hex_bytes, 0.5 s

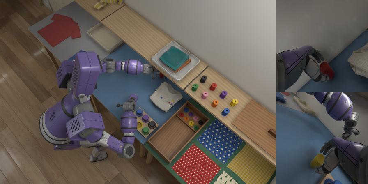R -28 1571 739, 3 100 9, 27 -9 96, 52, tips 15 13 125, 24 80 125, 6 81 125, -10 41 66. L 221 1571 1017, 22 97 14, -82 26 -52, 52, tips 15 -13 125, 24 -80 125, 6 -80 125, -10 -40 66. Base. Camera 2353, 1 88 47, 100 -1 0

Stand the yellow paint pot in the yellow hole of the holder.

7FF7F487380080080074D8008008008008008008008008008008008007FF81C86F800800800742800800800800800800800800800800800800800800800
